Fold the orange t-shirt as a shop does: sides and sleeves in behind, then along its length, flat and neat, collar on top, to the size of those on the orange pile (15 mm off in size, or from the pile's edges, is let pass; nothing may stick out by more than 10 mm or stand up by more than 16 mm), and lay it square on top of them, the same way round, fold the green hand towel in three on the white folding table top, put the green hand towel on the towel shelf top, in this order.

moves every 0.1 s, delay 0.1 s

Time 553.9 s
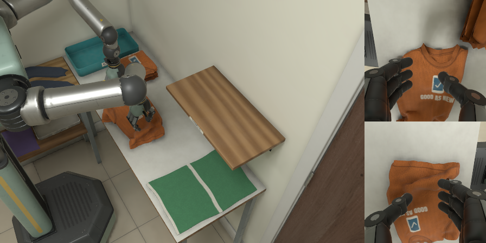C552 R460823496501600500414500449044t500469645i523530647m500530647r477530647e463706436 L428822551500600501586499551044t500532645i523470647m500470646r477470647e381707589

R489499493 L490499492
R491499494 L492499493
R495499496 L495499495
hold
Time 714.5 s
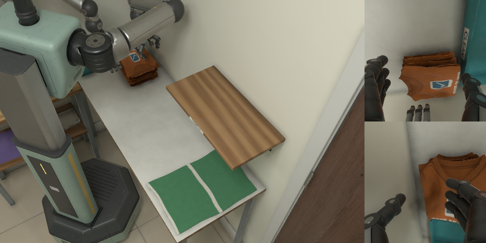C552 R465808603516598510416519449069t500456645i523543646m500542647r477543647e495706544 L419808587521597512472494596126t500573645i523429647m500429647r477430646e346704609

R494486504499500502500
R495485505499500501500e492486506
R494488504499500501500e491486507
R494488505499500501500e493490505
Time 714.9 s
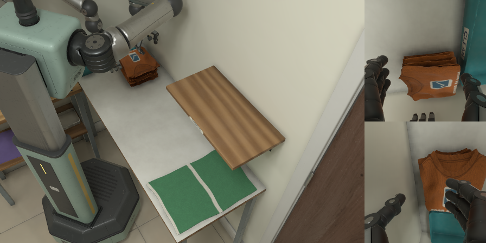C552 R463803605514599509416516449069t500456645i523543646m500543647r477543647e493701545 L419808587521597512472494596126t500573645i523429647m500429647r477430646e346705609

R495489505499500502500e493493505
R496492504e495497504
hold
hold
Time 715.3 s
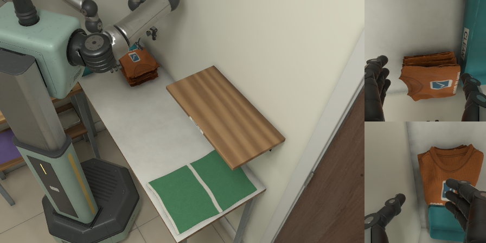C552 R461798608512599507415514449069t500456645i523543646m500543647r477543647e491697546 L419808587521597512472494596126t500573645i523429647m500429647r477430646e346705609

hold
hold
R500500498t500504500i500496500m500496500r500497500 L500500498501503500500t500497500i500503500m500503500r500504500
R501500498t500507500i500493500m500493500r500493500 L500501498502506500500t500493500i500507500m500506500r500508500
R502501498500500499500t500510500i500490500m500490500r500490500 L500501497503508500500t500491500i500509500m500509500r500510500
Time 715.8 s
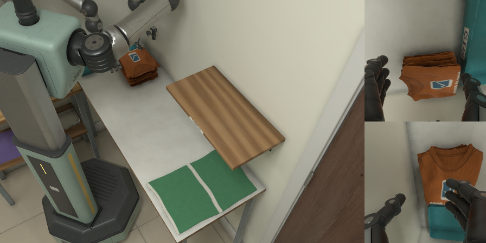C552 R461798608512599508415514449068t500456645i523542646m500542647r477542647e491697546 L419808587521597512474494596124t500572645i523430647m500430647r477431646e346705609

R502502498t500511500i500489500m500489500r500489500 L501502497504509500500t500490500i500510500m500510500r500510500
R502502498501501499500t500512500i500488500m500489500r500489500 L501503497504510500500t500492499i500510499m500510499r500510500
R503502498501501499500t500512500i500488500m500488500r500488500 L501503496504511500500t500493499i500511499m500511499r500511500
R503502497t500512500i500488500m500488500r500488500 L501503496504512500500t500494499i500511500m500511500r500511500
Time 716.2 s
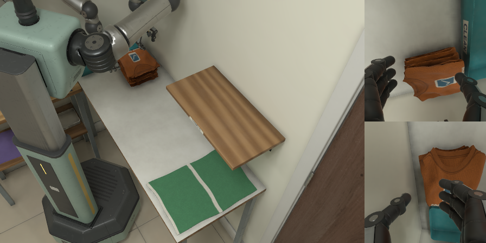C552 R463799607513599508415515449045t500468645i523530647m500530647r477530647e492698546 L420809586523596514487489598101t500561646i523443647m500442647r477443647e347705609

R503503497501500499500t500512500i500489500m500488500r500488500 L502503496504512500500t500493500i500511500m500511500r500511500
R503503497501500498500t500512500i500489500m500488500r500488500 L502503497504512500500t500492500i500511500m500511500r500511500
R503504496t500503499i500498499m500498499r500498499 L502504497505513500500t500491500i500505500m500505500r500505500
R503504496t500508498i500496499m500496499r500495499 L502504497505514500500t500490500i500505500m500505500r500505500
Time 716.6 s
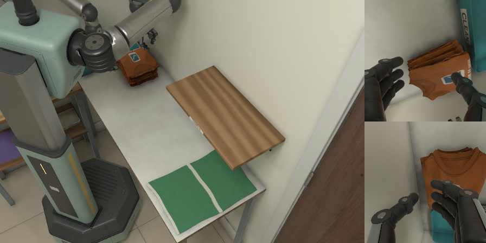C552 R465801606515599509415517450017t500481645i523516647m500516647r477516647e492698545 L421811585525596515505483598080t500554645i523456646m500456646r477457647e349705608

R504505496501500499500t500503500i500498500m500497500 L503505497506514501500t500490500i500504500m500504500
R504505496t500501500i500500501m500499500r500499500 L503505498506514501500t500501500i500501500m500501500r500501500
R504506495t500505498i500497499m500497499r500497499 L504505499506514501500t500498500i500503500m500503500r500503500
R503506495500500499500t500502500i500498500m500499500r500499500 L505505500506514500500i500501500m500501500r500501500
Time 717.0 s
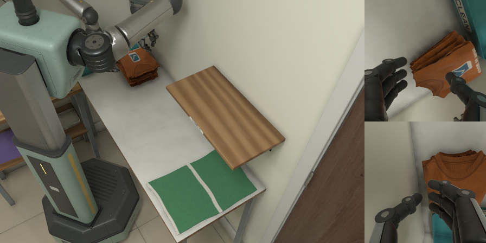C552 R467803605516598510416518450009t500486645i523514646m500512646r477512646e494700544 L423813584528594518526475593067t500545645i523461646m500460646r477461647e351705608

R503506495t500502500m500499500 L505506499506514500500t500496500
R503506495501500499500t500505498i500497499m500497499r500497499 L505506500506514500500t500495500m500501500e507500498
R503506495t500498500i500501500m500501500r500501500 L506506500506514501500t500499500
R503506496t500502500i500499500m500499500r500499500 L506505500506513501500t500495500i500503500m500504500r500503500
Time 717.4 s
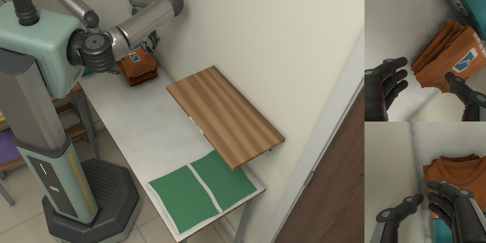C552 R468806603517598510416520450004t500489644i523511646m500511646r477511646e495701543 L426816584531593520545467583064t500543645i523462646m500461646r477462647e354705607

R503506496500500499500t500498502i500501501m500501501r500501501 L506506499506513500500t500499500i500501500m500501500r500499500
R502505496t500500501 L506506500506513500500t500498500i500501500m500501500r500501500
R501504496501500499500t500505498i500497499m500497499r500497499 L506506500505512501500i500499500m500499500r500499500
R501504497t500499500i500499500m500500501r500500501 L507506499505511502500
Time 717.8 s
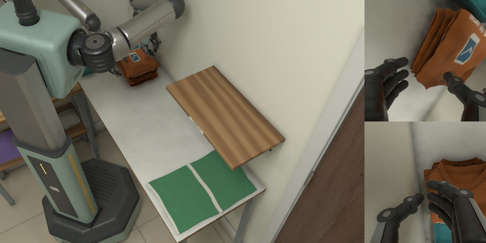C552 R470809602518598510416520450005t500488644i523512647m500511646r477511646e496703542 L429819584535591521561461569060t500541645i523463646m500463647r477463647e357706605

R501504497t500498501m500501500r500501500 L508506498504511502500
R502503497500500499500 L507506498504510501500m500499500
R501502497 L507506498504509501500
R500501498501500499500 L506505498504507501500
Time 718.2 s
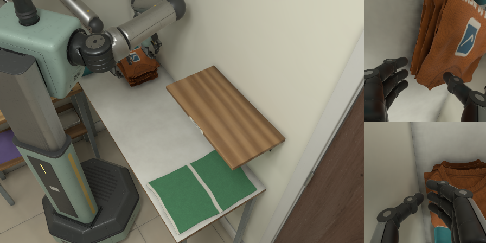C552 R471811601519598511416522450005t500488645i523511646m500511646r477511646e497704542 L432822584536591521572459555060t500540645i523463646m500463646r477462647e361707604

R500501498 L505504498503506501500
L503502499501504501500
hold
hold
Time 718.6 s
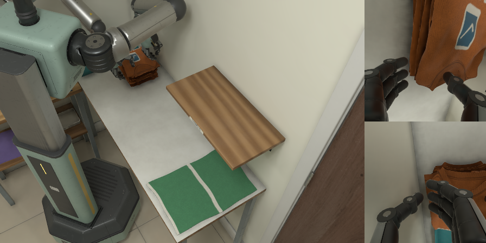C552 R472812600519597512416523450006t500488645i523511646m500511646r477511646e497704541 L435824584536591522578458547060t500540645i523462646m500462646r477462647e364708602

hold
hold
hold
L500500500
L501500501
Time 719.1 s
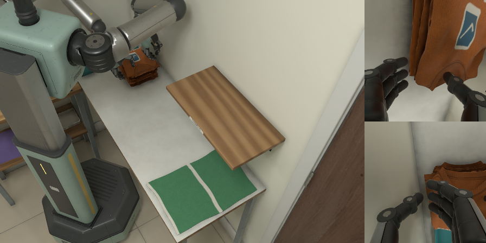C552 R472812600519597512416523450006t500488645i523511646m500511646r477511646e497704541 L435824584536591522578458547060t500540645i523462646m500462646r477462647e364708602

L502499502
L503499502501500499500
L503499502
L503499502
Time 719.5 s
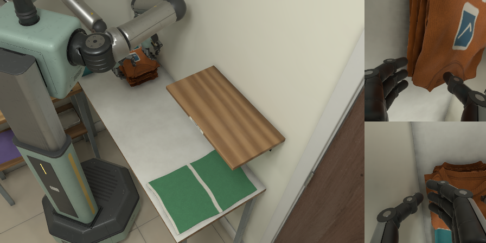C552 R472812600519597512416523450006t500488645i523511646m500511646r477511646e497704541 L437824585536591522578458547060t500540645i523462646m500462646r477462647e365708602

L503499502
L503499502
L503499502
L503499502
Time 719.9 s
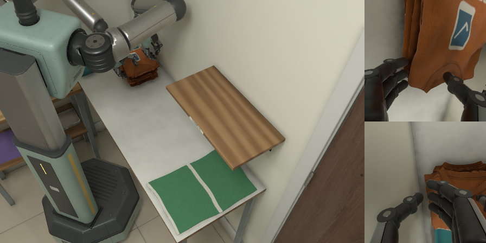C552 R472812600519597512416523450006t500488645i523511646m500511646r477511646e497704541 L438824586536590522578457546060t500540645i523462646m500462646r477462647e365708601

L503499502
L502498502
L502498501
L502499502e503498498
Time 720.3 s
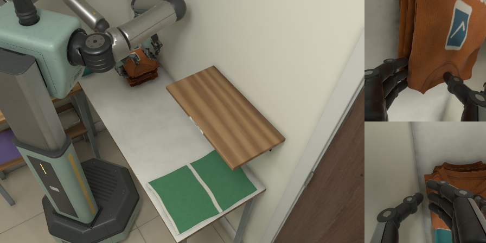C552 R472812600519597512416523450006t500488645i523511646m500511646r477511646e497704541 L440824587536590522578457547060t500540645i523462646m500462646r477462647e366708601

L501499501
hold
hold
hold
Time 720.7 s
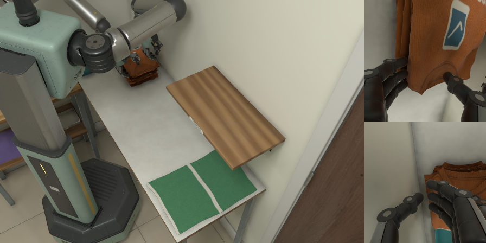C552 R472812600519597512416523450006t500488645i523511646m500511646r477511646e497704541 L441824587536590522578457547060t500540645i523462646m500462646r477462647e367707601

hold
L497499497
L494499496
L493499495
L492499495499500500500
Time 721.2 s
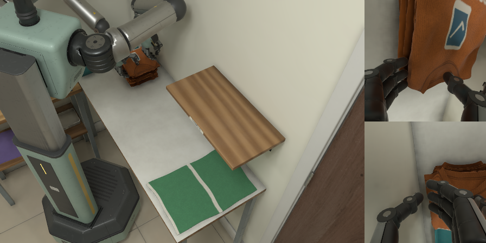C552 R472812600519597512416523450006t500488645i523511646m500511646r477511646e497704541 L440824586537590522577457547060t500540645i523462646m500462646r477462647e366707601

L492499495
L492498495
L492497495
L493496496
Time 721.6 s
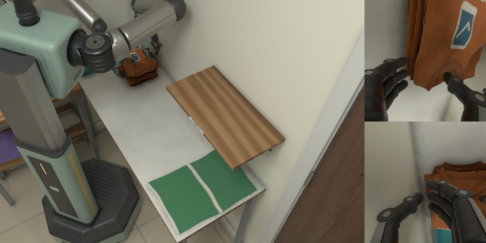C552 R472812600519597512416523450006t500488645i523511646m500511646r477511646e497704541 L437823584536591521578458547060t500540645i523462646m500462646r477462647e365707602

L493496496
L494496496
L496497497
hold
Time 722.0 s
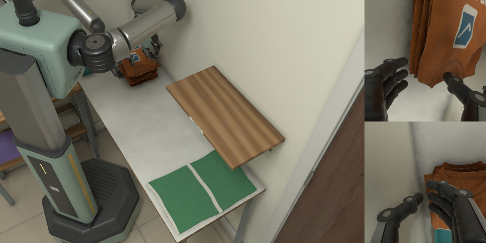C552 R472812600519597512416523450006t500488645i523511646m500511646r477511646e497705541 L434822583536591521577458547060t500540645i523462646m500462646r477462647e364706602

hold
R499499500
R499501501
R498503501500500499500
R497504501
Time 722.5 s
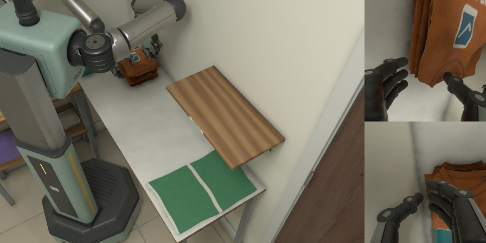C552 R472813601520597512416523450006t500488645i523511646m500511646r477511646e497705542 L434822583536591521578458547060t500540645i523462646m500462646r477462647e364706602

R497504502
R498504502501500499500
R498504501
R498504501
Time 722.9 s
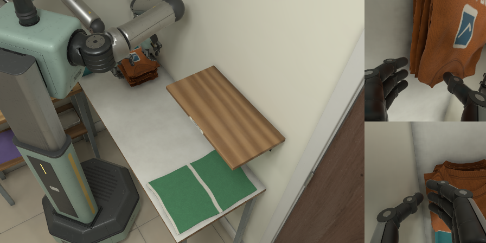C552 R471815602521597512417524450006t500488645i523511646m500511646r477511646e496706543 L434822583536591521578458547060t500540645i523462646m500462646r477462647e364706602

R498504501500500499500
R499505501
R499505500501499499500
R499504500e497502504
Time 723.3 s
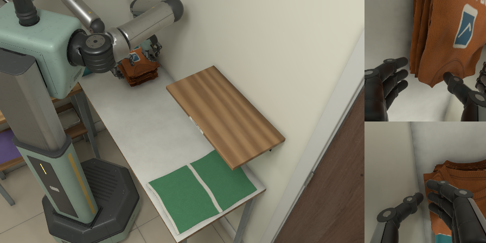C552 R471817602522597512417525450006t500488645i523511646m500511646r477511646e495708544 L434822583536591521578458547060t500540645i523462646m500462646r477462647e364706602

R499504500e496501505
R499504500
R499505500
R499505500
